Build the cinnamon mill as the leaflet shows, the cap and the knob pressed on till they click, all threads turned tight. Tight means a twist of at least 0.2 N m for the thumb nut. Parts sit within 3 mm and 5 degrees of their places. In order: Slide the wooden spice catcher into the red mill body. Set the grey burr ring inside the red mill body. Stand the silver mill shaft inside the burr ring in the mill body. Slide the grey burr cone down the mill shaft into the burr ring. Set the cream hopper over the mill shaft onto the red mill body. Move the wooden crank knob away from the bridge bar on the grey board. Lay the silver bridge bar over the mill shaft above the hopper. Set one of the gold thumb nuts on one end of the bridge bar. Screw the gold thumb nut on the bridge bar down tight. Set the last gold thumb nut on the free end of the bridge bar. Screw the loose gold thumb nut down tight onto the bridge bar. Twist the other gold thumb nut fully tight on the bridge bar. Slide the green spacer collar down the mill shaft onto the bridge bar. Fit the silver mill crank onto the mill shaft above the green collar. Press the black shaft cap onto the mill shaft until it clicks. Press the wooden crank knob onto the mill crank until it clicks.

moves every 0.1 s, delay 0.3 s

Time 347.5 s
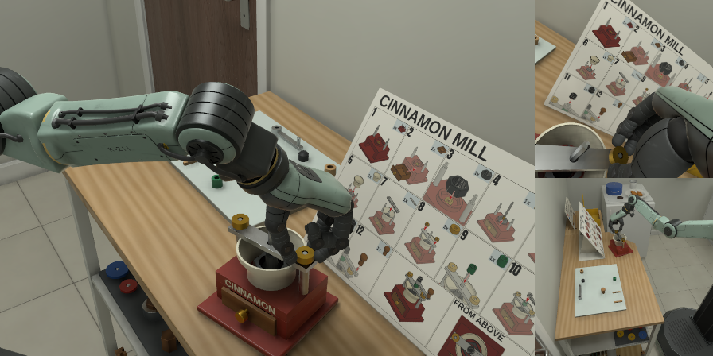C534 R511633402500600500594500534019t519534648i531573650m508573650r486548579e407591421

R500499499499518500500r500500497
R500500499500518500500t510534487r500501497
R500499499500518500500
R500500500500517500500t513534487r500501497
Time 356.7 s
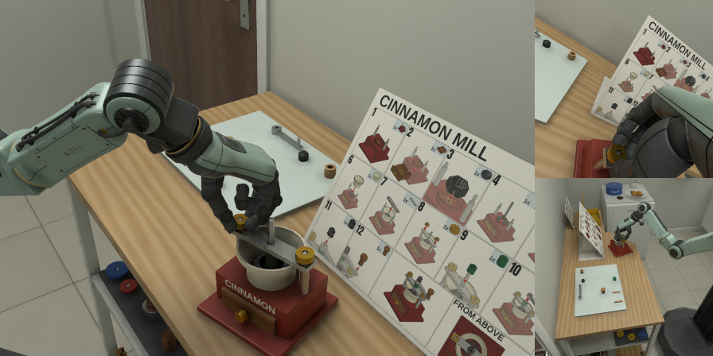C534 R488633420501600501593499536012t515539648i530574650m507567647r486551567e391617432

Rt500499500i500501500
hold
Rt502500500i500501500m500501500
Rt502499500i500501500m500502500
Rt502495500i499505500m500507501r500499501
Rt504492500i499508499m501514501r500498506
Rt505492500i500506499m501514501r500497508
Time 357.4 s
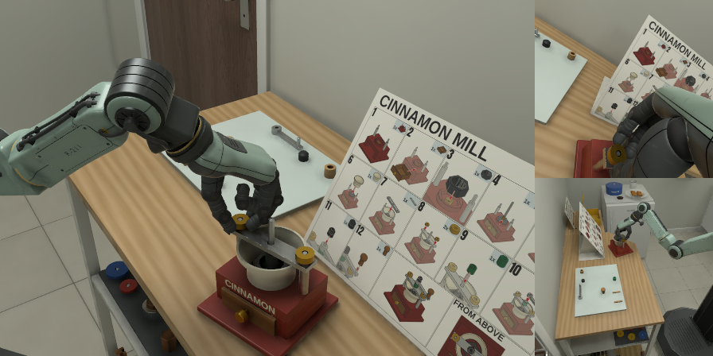C534 R488633420501600501593499536017t514537648i531576650m507568648r486551567e391617432

Rt503497501i501502500m501508501r500498508
Rm501502501r500500506
Rr500500504
hold
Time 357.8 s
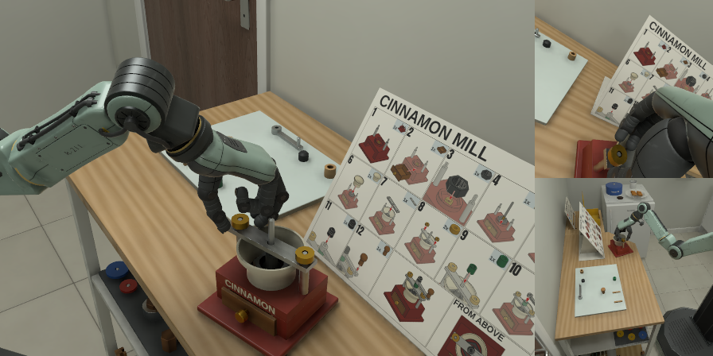C534 R488633421501600501593499536036t519528648i530584650m508583649r487548574e391617432

hold
R500499501500498500500
R500499502499495500500
R500500502499490500500
R500500502500485500500
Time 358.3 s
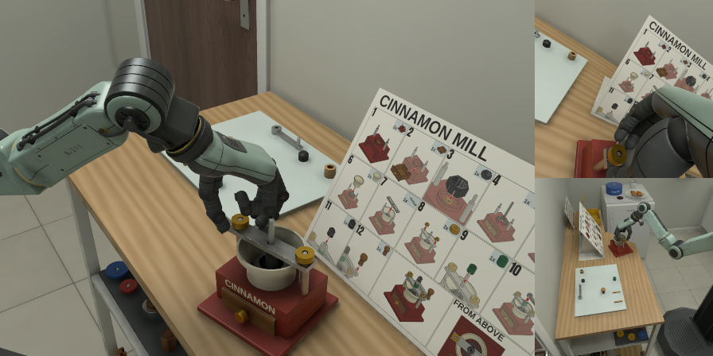C534 R488633420501600501593499536035t519529649i531583650m508584650r487548579e391617432

R500500500500480500500
R500500499500476500500
R499500499500474500500
R500499500500472500500
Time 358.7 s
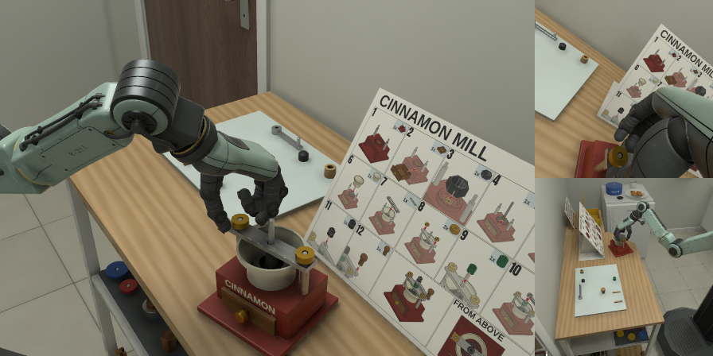C534 R488633421500600500587500550035t519529649i531583650m508584650r487548579e393614430

R500499501500471500500
R500499500500471500500
R500500500500472500500
R500499500500474500500
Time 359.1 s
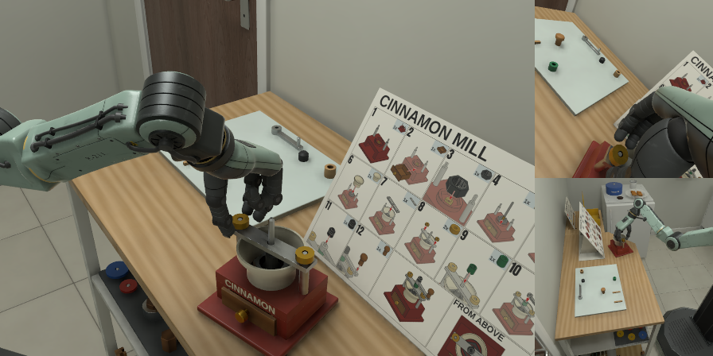C534 R488633421501600500560500580035t519529649i531583650m508584650r487548579e400605426

R500499500500477501500
R500499500500480500500
R500500500500484500500
R500500500499489500500
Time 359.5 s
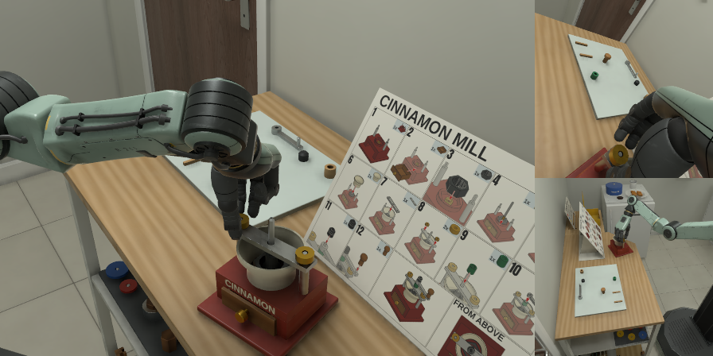C534 R488633421501600500521500598035t519529649i531583650m508584650r487548579e408590423

R500499500499494500500
hold
hold
R500500500500500500500
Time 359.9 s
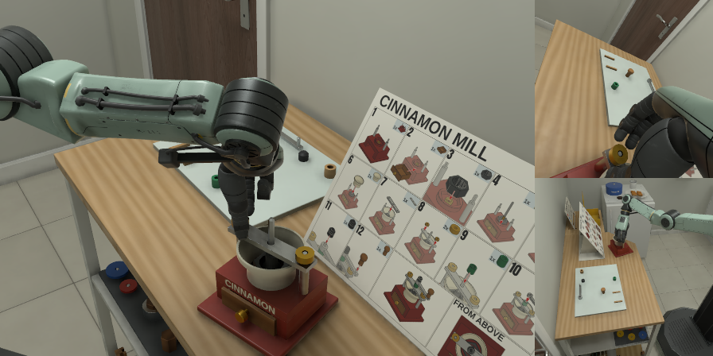C534 R488633421500600500496500600035t519529649i531583650m508584650r487548579e415575422

hold
hold
Rt500504500i500496500m500497500
R499500501t500505500i500494500m500495500
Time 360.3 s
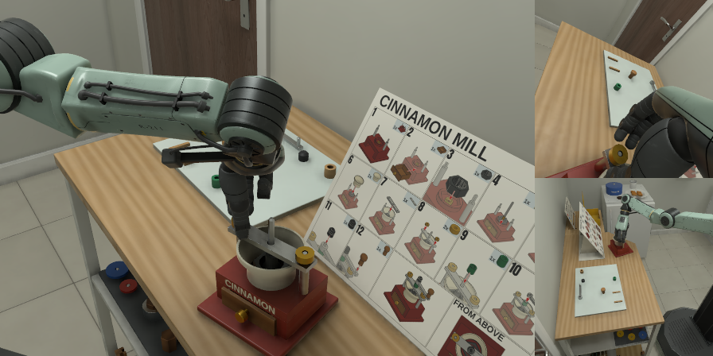C534 R488633421500600500494500600035t519529649i531583650m508584650r487548579e415573422

Rt500505500i500494500m500495500
Rt500505500i500494500m500495500
Rt500504500i500494500m500495500
R500500500500501500500t500499500i500494500m500495500
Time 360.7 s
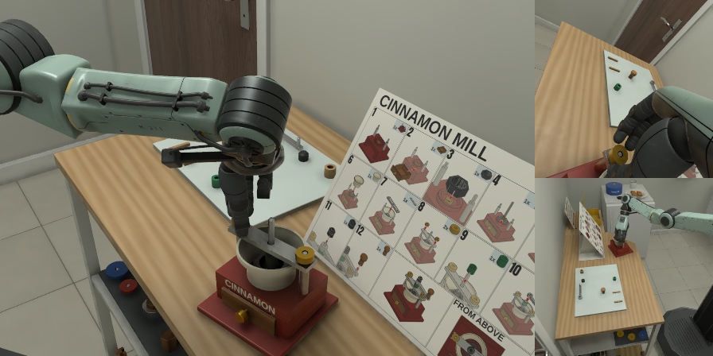C534 R488633421500600500494500600027t519533649i531579650m508580650r487548579e415574422

R500500500500507500500i500499499m500495500
R500500499500513500500i499500499m500495500
R500500499500516500500t501506499i499495499m500498499
R499500499500518500500t502520495i498488497m499493496r500501498
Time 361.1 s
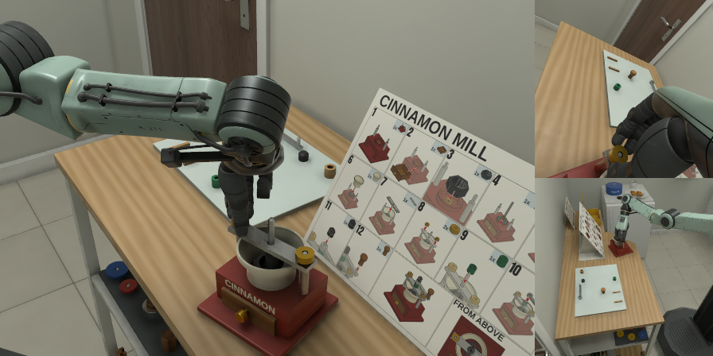C534 R488633421500600500496500600021t519533649i532574651m508574650r487548579e415575422

R499500499500518500500t503532489i497482494m499487493r500500496
R499500500500518500500t505536486i496480493m499483492
R500500500500518500500r500500497
R500500500500518499500t509535486r500500497
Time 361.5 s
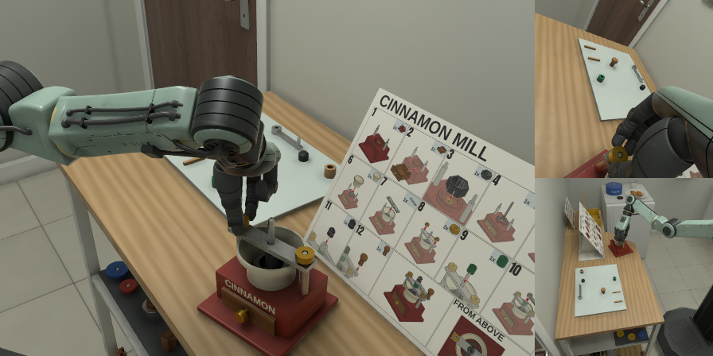C534 R488633421500600500521500598017t518536649i531572650m508573650r487549578e409588423

R500500499500518499500r500500497
R501500499500518500500t512535486m498482491r500501497
R501500499500518500500t514534486r500501497
R501500499500518500500
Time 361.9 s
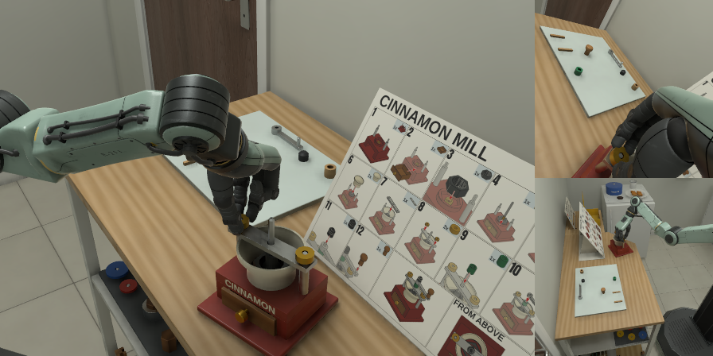C534 R488633421500600500547500588015t513537648i531571650m509573650r487548574e403599424

R501500499500512500500t516534486i497482492r500501497
hold
R500499500499501500500t517533487i496480492r500501498
R499499501
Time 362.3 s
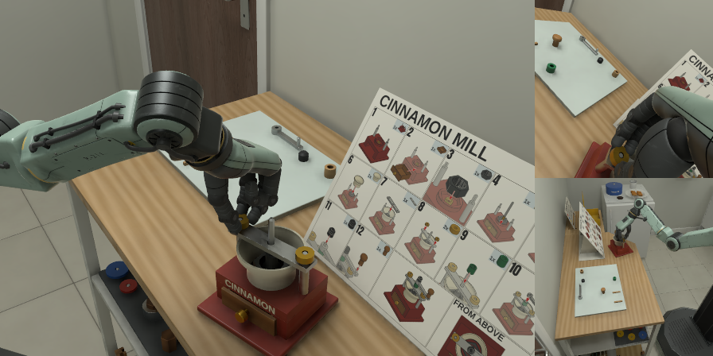C534 R488633421500600501568499573014t511538647i531571651m509572649r487549570e398607426

Rt517533486i494480491r500501499
Rt515528490i495482493m498486494
Rt507512497i498492498m499494498
Rt501500500i501500500m501500500r500499501
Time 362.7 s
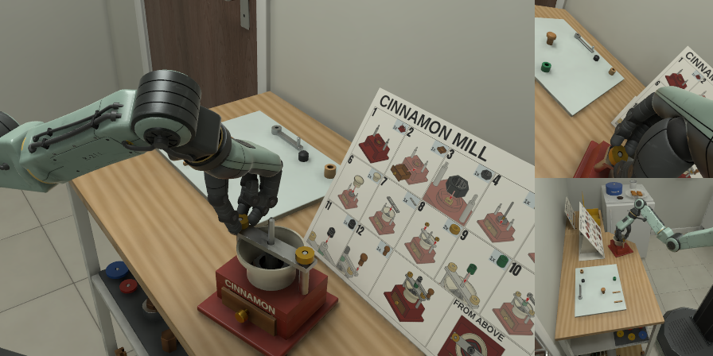C534 R488633421500600500569500572014t513539647i533571650m509572649r487551568e397608427

Rt500499500i501500500m501501500
Ri500501500
Rt501500500m500501500
Rt501499500i500502500m500502500
Rt503495500i500507499m500506499r500499502
Rt506491500i499511499m500511499r500499506
Rt506493500i498508499m500508500r500499507
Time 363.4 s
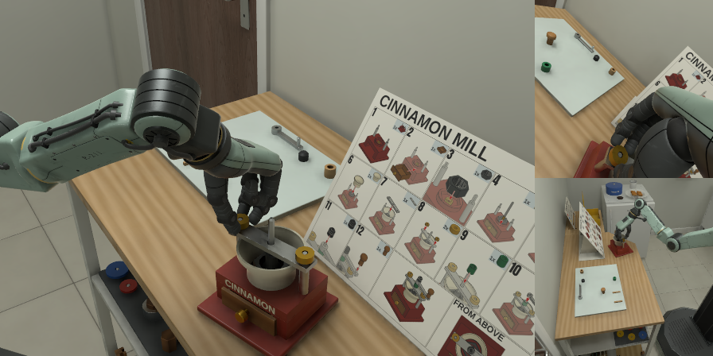C534 R488633421500600500569500572019t512536648i533574651m508574650r487550568e397608427

Rt504497501i498503500m500503501r500499507
Rt502501501r500499505
hold
Rr500500502
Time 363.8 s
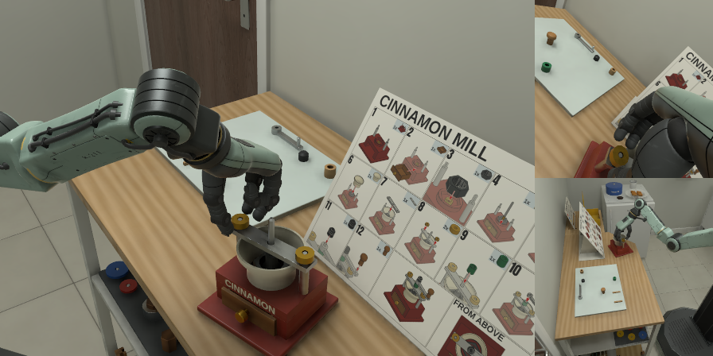C534 R488633421500600500569500572037t518528648i531584650m509584649r487549575e397608427

hold
R500500500500497500500
R500500500500492500500
R500500500500485500500
R500499500500479500500
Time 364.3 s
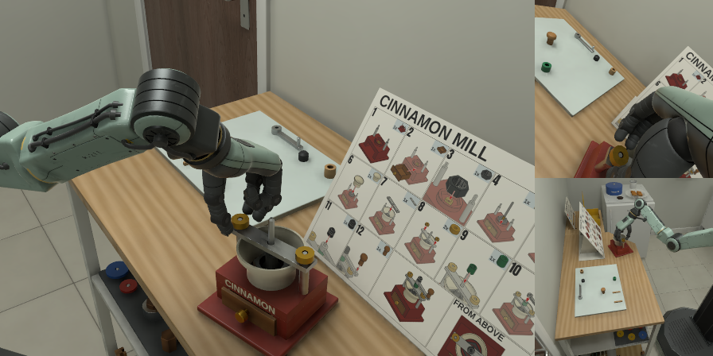C534 R488633421500600500569500572035t519529649i531583650m508583650r487548579e397608427

R500500500500475500500
R501500500500473500500
R500499500500474500500
R500499500500476500500
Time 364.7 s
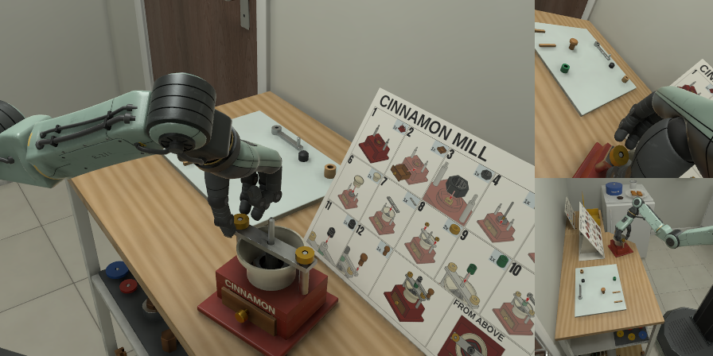C534 R488633421500600500552500585035t519529649i531583650m508583650r487548579e401602425

R500499500500481500500
R500499500500487500500
R500499500500493500500
R500499500
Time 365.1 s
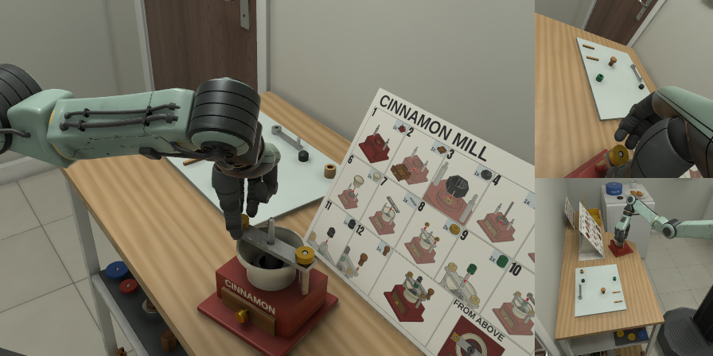C534 R488633421500600500519500598035t519529649i531583650m508583650r487548579e410587422

hold
hold
Rt500503500i500498500m500497500
R500501500500501500500t500505500i500495500m500495500
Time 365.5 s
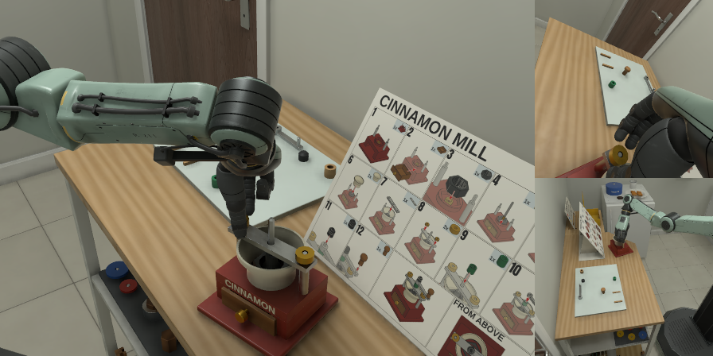C534 R488633421500600500502500600035t519529649i531583650m508583650r487548579e413580422

Rt500505500m500495500
Rt500505500i500495500m500495500
Rt500504500i500495500m500495500
R500500500500501500500t500499500i500495500m500495500
R500500500500508500500i500498500m500495500
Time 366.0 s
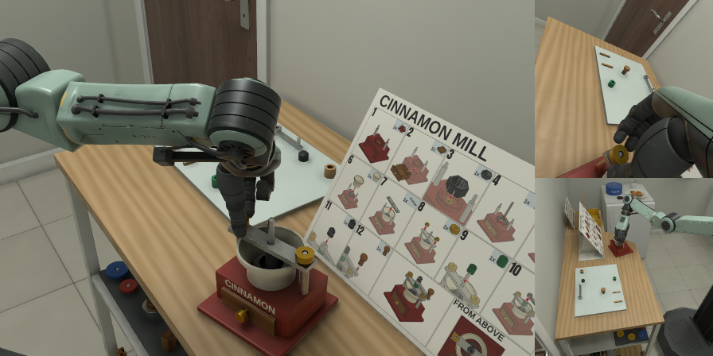C534 R488633421500600500502500600026t519533649i531579650m508579650r487548579e413580422

R500500500499515500500t501508498i499497499m499497499
R499500500500517500500t502523494i498490497m499492496r500501497
R499500500501518500500t504534487i498485494m499486492r500500496
R499499500500518500500t505536486i498483494m499484492
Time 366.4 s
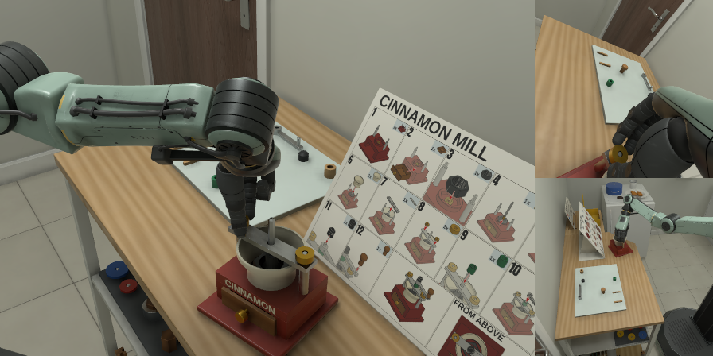C534 R488633421500600500505500600022t519534649i531575650m509574650r487548579e412583422

R500499501500518500500i497482494m499483492r500500497
R500499501500518500500t508534486r500500497
R500499501500518500500r500500497
R500499501500518499500t511534486r500501497
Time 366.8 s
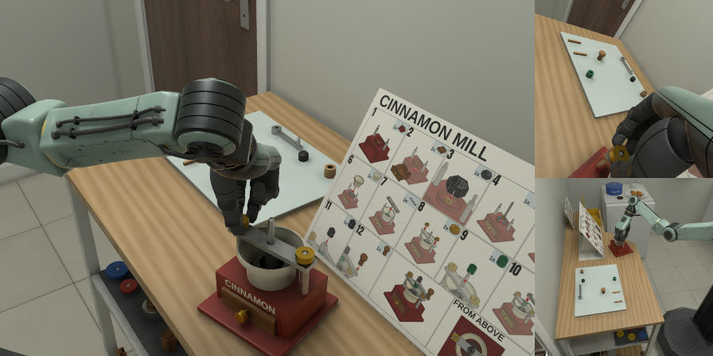C534 R488633421500600500531500595016t517538648i531573649m508573649r487549576e405596423

R501499500500518499500t513534486r500501497
R501499500500518500500
R501499500499517500500t516534486i496484493r500501497
R499499501499510500500
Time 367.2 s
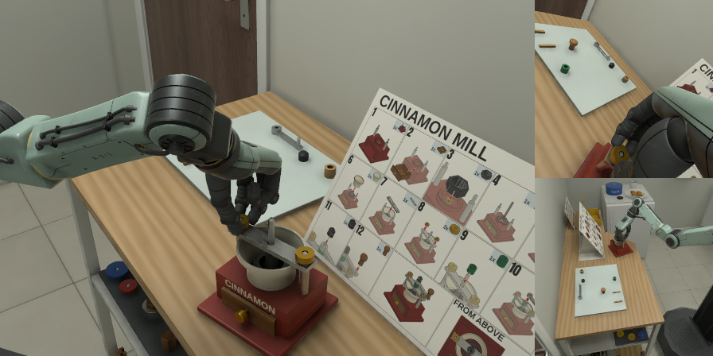C534 R488633421500600500559500581014t512539648i532572650m507572649r487549572e400605425

R498499502500503500500t516534486i496481492m500489494r500501498
hold
hold
R499499501t517534486i496480492m499489495r500501500
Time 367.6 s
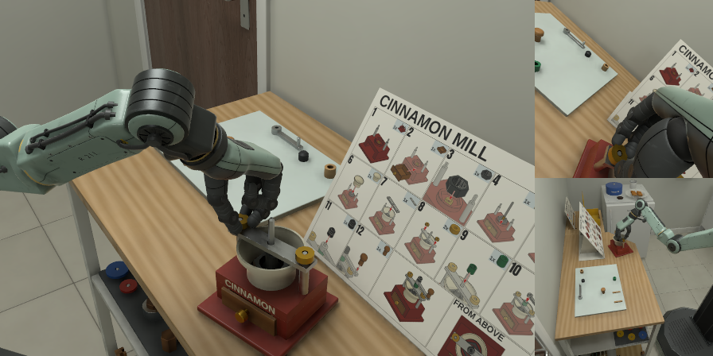C534 R488633421500600500576500565012t512540647i532574650m507569648r487550568e396610428

hold
Rt518534486
hold
Rt512521493i496487495m500494497
R499499503t502504499i499498499m500499499
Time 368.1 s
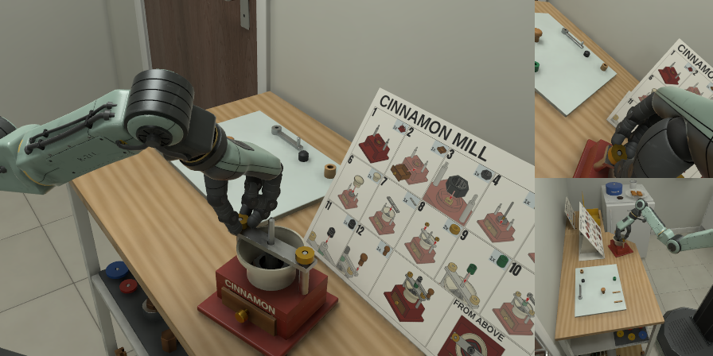C534 R488633420500600500576499565011t513540647i533573650m507568648r487552568e396610427

R498499503t499500500i500501500m500501500
Rt501500500m500501500
Rt501500500i500501500
Rt502500500i500501500m500501500
Rt502497500i500504500m500504500
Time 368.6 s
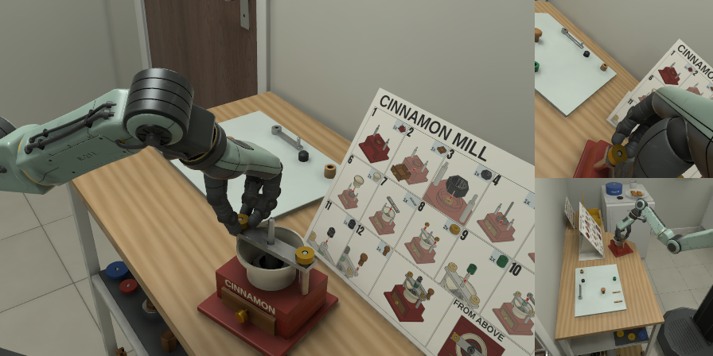C534 R488633421500600500576499565014t511538648i532575650m507569648r487552568e396610428

R499500502t505492500i499507500m501510500r500498505
Rt508489500i499508500m501514501r500497508
Ri499504500r500497508
Rt503498501m501504501r500499506
Ri499500500m501499501r500500504
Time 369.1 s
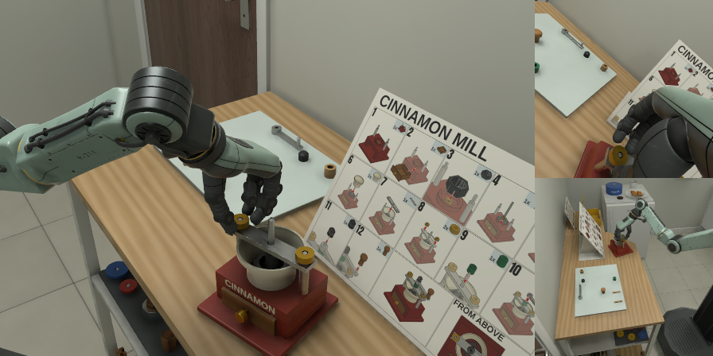C534 R488633421500600500576500565028t515532648i532581650m507578648r487550571e396610428

Rt500502501
Rm500499500
R500496500t500501500
R500488500
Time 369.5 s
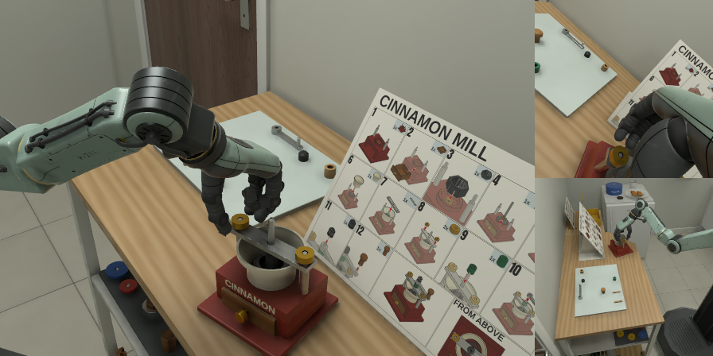C534 R488633421500600500576500565037t519527649i531584650m508584650r487548579e396610428

R499479502
R498469508
R496471518500498500500
R493490533500496500500
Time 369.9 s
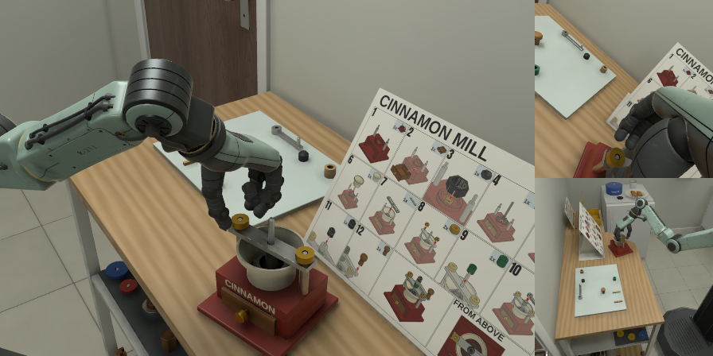C534 R488629421500600500576500565036t519528649i531584650m508583650r487548579e396610428

R491508544500495501500
R490516548500495501500
R491516548500495500500
R490516547500495500500
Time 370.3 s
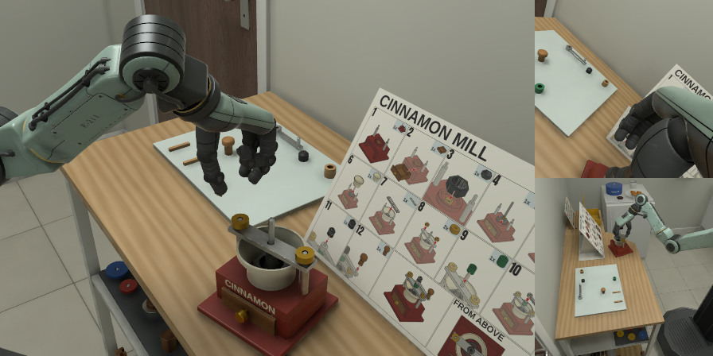C534 R485622432501600500573500568036t519528649i531584650m508583650r487548579e398609430

R490516547501494500500
R490516547501494500500
R490516547500495501500
R490515547500495501500
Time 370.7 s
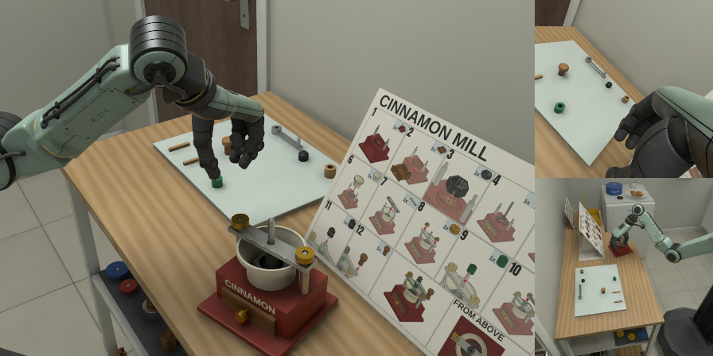C534 R481629453500600499568500574036t519529649i531584650m508583650r487548579e394617442

R490515546501495500500
R491515544501495500500
R492513538500496500500
R494509527500497500500
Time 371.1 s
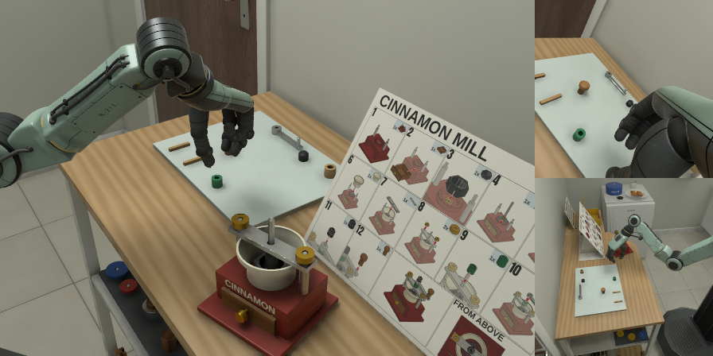C534 R476636474500600499561501579036t519529649i531584650m508583650r487548579e389622452

R497505516
R499502507
hold
hold
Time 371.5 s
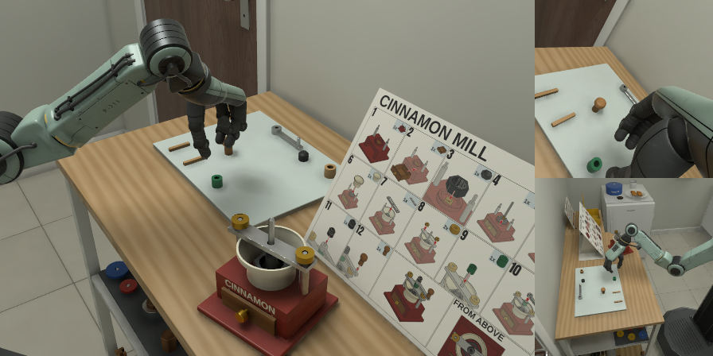C534 R473641489500600499557501582036t519529649i531584650m508583650r487548579e385626459

R500506499t500503500i500498500m500498500
R500514499t500505499
R499523499t501516496i499493498m500493498r500500498
R499528499t500501500i500499500m500499500r500500501
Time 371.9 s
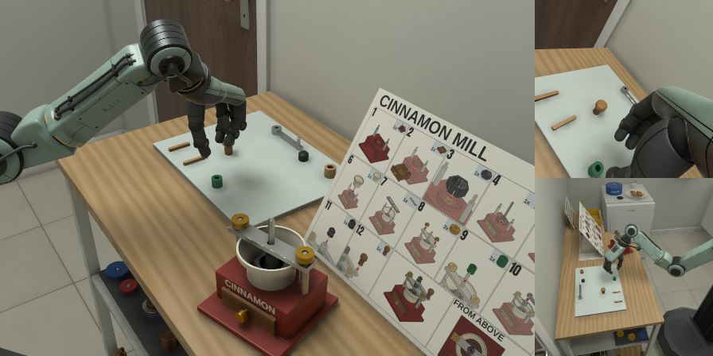C534 R473641490500600500557500582036t519529649i531584650m508583650r487548579e385626460

R500530500t501507499i500496500m500496499r500500499
R500529500t499493502i501502501m500502501r500500501
R500522500r500500501
R499514500
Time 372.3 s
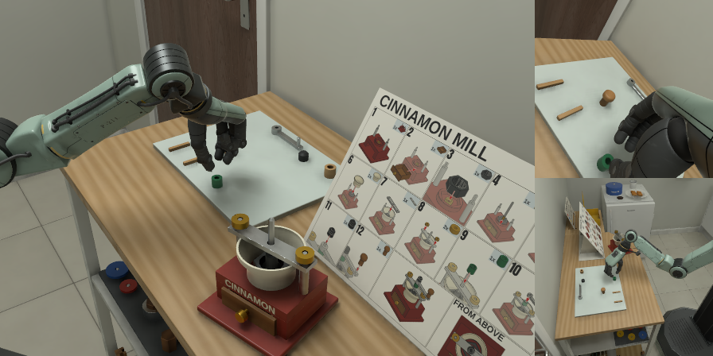C534 R472652490499600500557501582023t520537647i530580649m508579649r487548579e381628460

R500506500
R500501500
hold
hold
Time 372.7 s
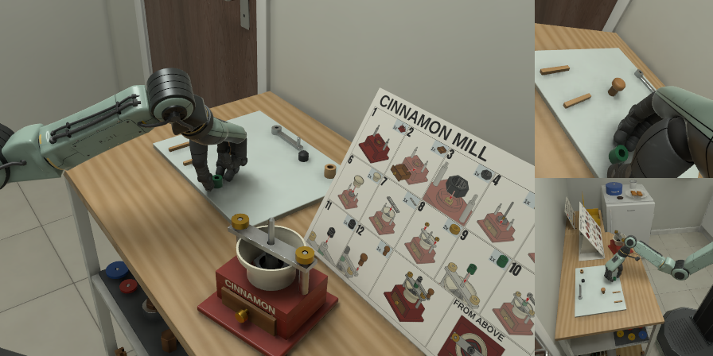C534 R473661490500600500557501582028t519533649i531580650m508580650r487548580e378630459

Rt501503500i500499500m500499500
Rt501506500i500495500m500496500
Rm500495500
Rt500505500i500495500m500495500
Rt500504500i500495500m500495500
Rt500504500i500495500m500495500
